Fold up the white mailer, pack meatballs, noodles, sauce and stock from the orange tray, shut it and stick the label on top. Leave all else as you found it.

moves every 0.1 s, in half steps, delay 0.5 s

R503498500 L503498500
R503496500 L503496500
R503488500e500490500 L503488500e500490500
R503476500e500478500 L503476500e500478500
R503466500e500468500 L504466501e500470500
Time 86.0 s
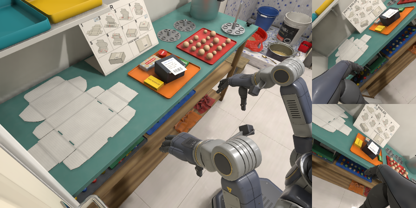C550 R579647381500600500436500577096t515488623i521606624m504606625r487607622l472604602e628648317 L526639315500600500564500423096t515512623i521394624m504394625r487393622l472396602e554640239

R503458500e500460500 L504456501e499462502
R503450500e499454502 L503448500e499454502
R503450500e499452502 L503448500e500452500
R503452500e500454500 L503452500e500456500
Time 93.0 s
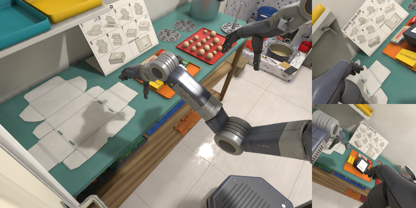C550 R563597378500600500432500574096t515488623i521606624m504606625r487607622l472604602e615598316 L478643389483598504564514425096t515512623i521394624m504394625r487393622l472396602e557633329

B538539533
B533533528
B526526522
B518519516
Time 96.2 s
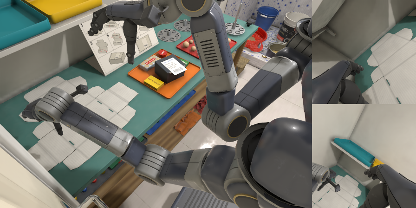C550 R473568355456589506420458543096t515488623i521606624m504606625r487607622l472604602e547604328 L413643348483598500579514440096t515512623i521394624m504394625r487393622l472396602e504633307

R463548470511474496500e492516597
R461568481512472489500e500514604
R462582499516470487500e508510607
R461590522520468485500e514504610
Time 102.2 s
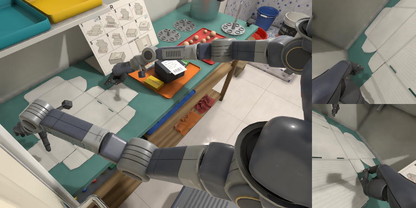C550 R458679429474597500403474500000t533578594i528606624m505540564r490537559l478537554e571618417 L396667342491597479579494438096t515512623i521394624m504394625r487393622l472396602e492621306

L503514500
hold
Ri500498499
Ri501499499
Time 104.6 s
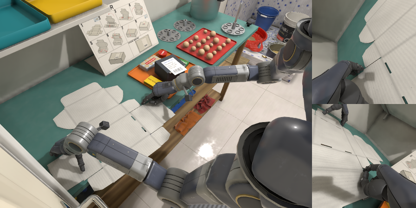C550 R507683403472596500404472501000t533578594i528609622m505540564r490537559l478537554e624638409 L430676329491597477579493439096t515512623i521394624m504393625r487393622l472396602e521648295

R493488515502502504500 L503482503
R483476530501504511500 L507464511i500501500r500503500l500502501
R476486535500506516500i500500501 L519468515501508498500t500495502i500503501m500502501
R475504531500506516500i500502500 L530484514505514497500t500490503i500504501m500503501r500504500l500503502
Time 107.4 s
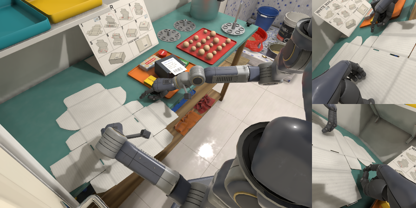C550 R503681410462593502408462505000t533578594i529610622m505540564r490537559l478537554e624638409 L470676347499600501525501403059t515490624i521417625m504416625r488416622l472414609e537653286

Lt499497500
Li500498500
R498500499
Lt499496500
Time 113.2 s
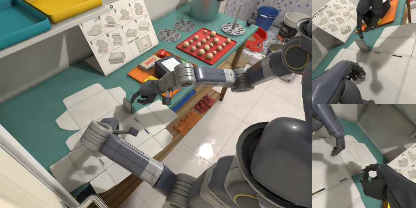C550 R500661385490599508405488527000t533578595i529609622m505540564r490537559l478537554e599644401 L464673352504600501502501400064t515493624i521414625m504414625r488413622l472411609e521647294

R541530415516490508500 L501528498
R540536417515490507500 L503528497
R535540417515490507500 L503528497m500499501
R525550422518490507500e459502503 Lt499498500m500498501
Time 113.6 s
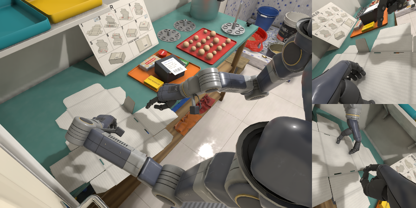C550 R515659373485597517403483514000t533578595i529610622m505540564r490537559l478537554e611648395 L461675355507600501491502400064t515493624i521414625m504414625r488413622l472411609e517645296

R517558429518492510500e442500499 L502528494t499497501
R508566440518494510500e444502490 Lm499497502
R500570456518496510500e463510475 Lt498496501m499496502
R489568478512498507500
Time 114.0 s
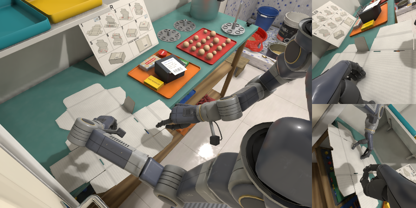C550 R525666355476593528404474504000t533578595i529610622m505540564r490537559l478537554e611646397 L461676356506600501492501400065t516495624i521414625m504415624r488413622l472411609e517645297

R483560499506498505500 Lt498496500
R488534505 Lt498496500m499496502
R495510503 Lm499495502
Lt497495500
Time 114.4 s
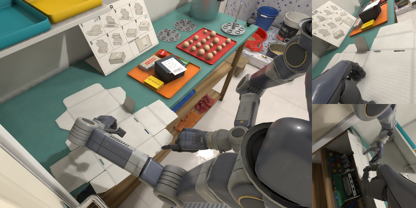C550 R528679341467586539406467495000t533578595i529610622m505540564r490537559l478537554e600647394 L461676356506600501492501400065t516495624i521414625m504415624r488413622l472411609e517645296

hold
hold
Lm500494502
R496500502 Lt497495501
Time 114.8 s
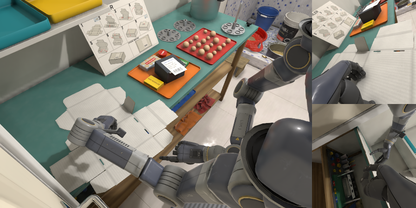C550 R526689340464583543407463492000t533578595i529610622m505540564r490537559l478537554e599648393 L461676356506600501492501400065t516494624i521414625m504415625r488413622l472411609e517645296

hold
R496500502 Lm499494502
Lt497495500
hold
Lm499493501
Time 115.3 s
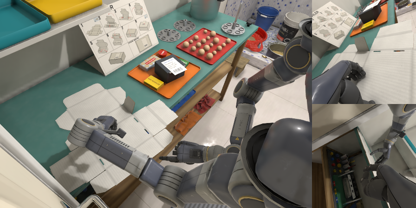C550 R526689340464583543407463492000t533578595i529610622m505540564r490537559l478537554e599648393 L461676356506600501492502400065t516494624i521414625m504414625r488413622l472411609e517645296

R492500509502500501500
R481498523 Lt496495499
R473492530
R476482527 Lt496495500
R481468523498500499500i499501499
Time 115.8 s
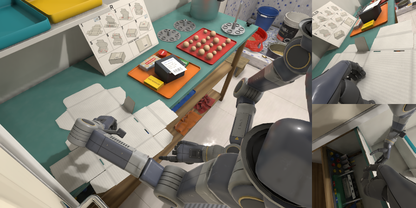C550 R526689340464583543407464492000t533578595i529610622m505540564r490537559l478537554e599648393 L461676355506600501492502400064t516493625i521414625m504414625r488413622l472411609e517645296

R485456521495502496500
R483448520491502492500
R480446525485502487500i498506498 Lm501497502
R476450529481502485500i497506498 Lt497498501m502497502
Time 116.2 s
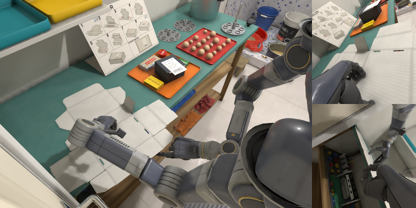C550 R521687345463582543407463491000t533578595i530608622m505540564r490537559l478537554e598646396 L460676355506600501492502400064t515492624i521414625m503413625r488413622l472411609e517645296

R472456534479502485500i497507498 Lt497499501m502498502
R468466539480502486500i497506498e510500500 Lm502498501
R467476540485502490500i498506498 Lt496500500
R468486539488502493500 Lm502498501
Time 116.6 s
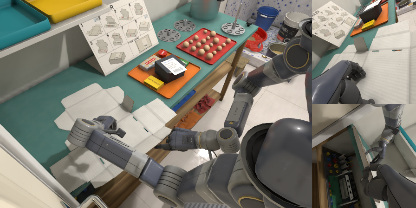C550 R519677349469587537405469494000t533578595i530606623m505540564r490537559l478537554e599645400 L460676356505600501492502400063t515491624i521414625m503411625r488413622l472411609e517645296

R470498537491502495500i497506497 Lt496501500m502499501
R471504536494502495500
R472508534494504495500 Lt496501499m502500500
R478508526i496506498 Lt496502499
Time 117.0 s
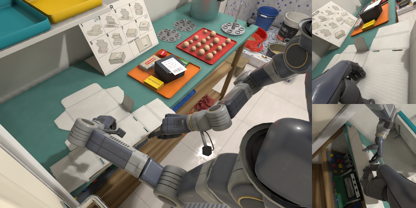C550 R513670355479594525402479497000t533578595i530608622m505540564r490537559l478537554e601644401 L460676356505600501493502400063t515491625i521414625m503411626r488413622l472411609e517645296

R489506517498502499500
Lm501501501
Ri498501499
Ri498500500 Lm501501501
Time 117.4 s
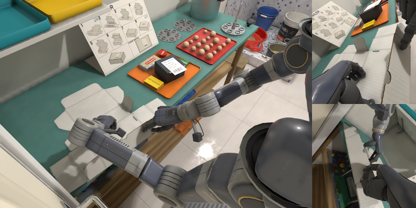C550 R508670361483597519401483498000t533578595i529610621m505540564r490537559l478537554e599643403 L460676356505600501493502400064t515491625i521414625m504411626r488413622l472411609e517645296

Re506510484 Lm500502501
Re517526460 Lt496501500
Ri498498501e525534441 Lt496501501
Ri499497501e526532434 Lt496501501m500502501
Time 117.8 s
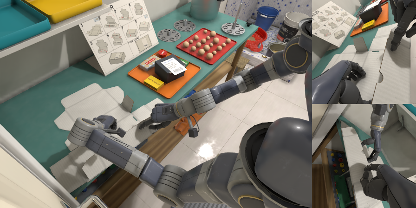C550 R507670363483597518401483498000t533578595i528614620m505540564r490537559l478537554e600642404 L460676356505600501492502400065t515492624i521414625m505412625r488413622l472411609e517645296

Re523528431
Ri499496502e520526431 Lm500503501
Re517520432 Lt497502500
Ri499495502e513514443
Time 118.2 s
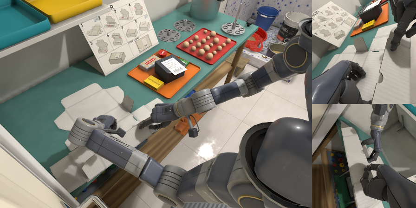C550 R507670363483597518401483498000t533578595i528614620m505540564r490537559l478537554e603647397 L460676356506600502492502400065t515493624i521414625m504412625r488413622l472411609e517645296

hold
Ri499495501
Ri499496501 Lt497502500m501503501
hold
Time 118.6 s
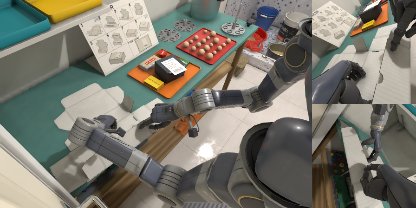C550 R507670363483597518401483499000t533578595i529613620m505540564r490537559l478537554e608652382 L460676356506600501492502400064t515493625i521414625m504412625r488413622l472411609e517645297

R498504499i499497501 Lm500503501
R501504498498502499500
R511506493493502502500e520500491
R515500489488502505500i499497502e528498497 Lm500504500
R514496486486502507500i499499501e522494526
R518500484486502507500e520484561
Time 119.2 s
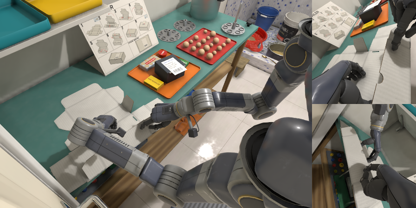C550 R506670363483597519401483499000t533578595i529609621m505540564r490537559l478537554e609653378 L460676356505600502492502400065t515493625i521414625m504413626r488413622l472411609e517645297

R532504480485504509500e528472585 Lt498502499
R549508475484508510500i499500500
R560516477490514512500i499501500
R565522487497520513500i500502499e529460565
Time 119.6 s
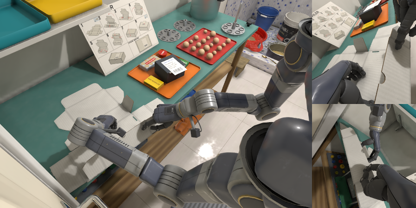C550 R509670361480597512402480501000t533578595i529608622m505540564r490537559l478537554e614653380 L460676356506600502492502400065t515493625i521414625m504413626r488413622l472411609e517645297

R559524507500522510500i501502499e510456570 Lt498500501
R547526528501522506500e477446585
R514512540500512503500e458446579 Lm501504501
R479492542e472462550
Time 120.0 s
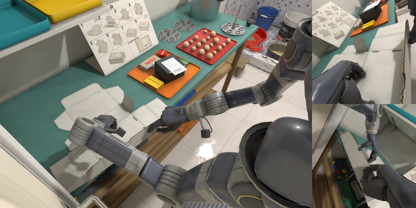C550 R517671357473596504404472508000t533578595i528607622m505540564r490537559l478537554e622645397 L460676357506600502492502400065t515494624i521414625m504413625r488413622l472411609e517645296

R461486535500496500500e488482521
R454486527501494498500
R448488516500492497500i500502499
R444488505498492493500i500503499e468510495
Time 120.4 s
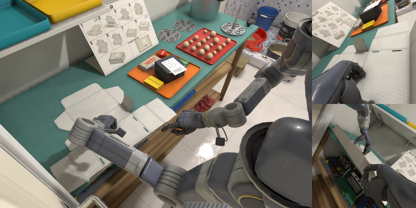C550 R529676361466594508409465522000t533578595i529609621m505540564r490537559l478537554e619634414 L460676356505600501492502400065t515493624i521414625m504413625r488413622l472411609e517645297

R445486491497492487500i500504499e453516487 Lt498500500
R452486476497492485500
R465488466497492485500i500504499
R475490464497494487500 Lm500504500
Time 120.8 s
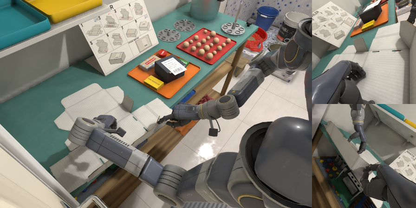C550 R521673368467594507408466520000t533578595i529607622m505540564r490537559l478537554e615632418 L460676356505600501492502400065t515493624i521414625m504413625r488413622l472411609e517645297

R486496476501496493500i501503499
Ri502503498
R498500499500500500500 Lt498499501
Ri501501499
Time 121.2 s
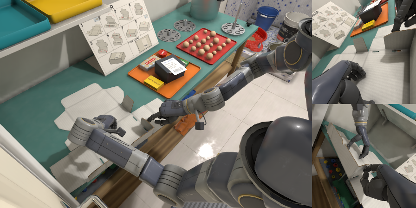C550 R510670365476597503404476514000t533578595i528610622m505540564r490537559l478537554e602634415 L460676356505600502492502400065t515494624i521414625m504413625r488413622l472411609e517645296

Ri501498500 Lm499504501
R502498501i501497501 Lt498499500
R514486514501508506500
R527478530501510511500
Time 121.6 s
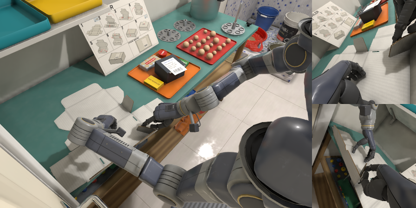C550 R508670362480598503403480512000t533578595i529613620m505540564r490537559l478537554e598635414 L460676356505600501492502400065t515494624i521414625m504413625r488413622l472411609e517645297

R544484541503496513500i500498501e575466538
R557496550502482510500i499499501e594432559
R565506556501478508500e608414555
R567512557499476507500
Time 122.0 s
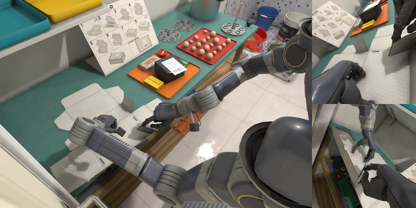C550 R509669362480598503403480513000t533578595i529611620m505540564r490537559l478537554e601635414 L460676356506600501492501400065t515493625i521414625m504413625r488413622l472411609e517645297

R561518561501474506500
R556522564500474503500
R553524564499474502500 Lm500504500
R552528563499476502500
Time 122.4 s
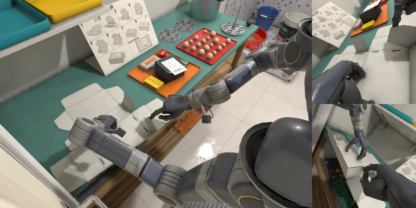C550 R519666373470595502405470507000t533578595i529610622m505540564r490537559l478537554e621622424 L460676356506600501491502400065t515493624i521414625m504413625r488413622l472411609e517645297

R548538558499476504500
R542548547499478504500 Lm501503501
R529558531499484502500 Lt499498500
R516566516500490500500
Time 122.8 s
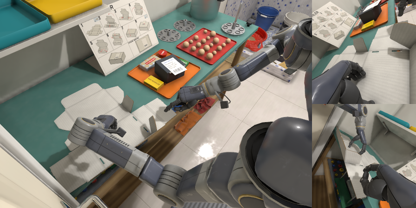C550 R533670387467594496406466489000t533578595i529609622m505540564r490537559l478537554e640602428 L461676356505600501492502400065t514493624i521414625m504413625r488413622l472411609e517645297

R503566503500494500500
R494556495
R494532495
hold
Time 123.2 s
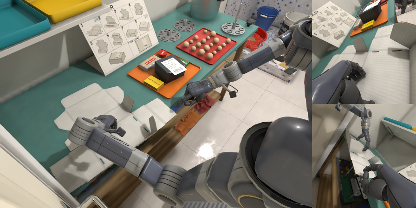C550 R544680399465593490411464474000t533578595i529609622m505540564r490537559l478537554e647600425 L460676356505600501492502400065t515493624i521414625m504413625r488413622l472411609e517645297

Lm500504501
hold
hold
hold
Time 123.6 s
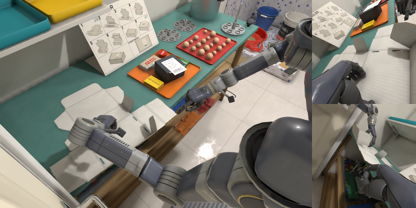C550 R545693400465593488412463471000t533578595i529609622m505540564r490537559l478537554e645609423 L460676356505600502492502400065t515493624i521414625m504413625r488413622l472411609e517645296

R497500497
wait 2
R495498496
R481498482
R467498471 Lm499504500
R464492471 Lt499498501
R468482476
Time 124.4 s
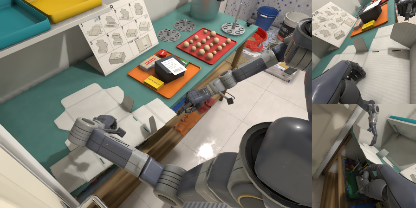C550 R545693400465593488412463471000t533578595i529609622m505540564r490537559l478537554e645609423 L460676356505600502492502400065t515493624i521414625m504413625r488413622l472411609e517645296

R477464484
R485448490i500501499
R485442490
R480444486500502500500
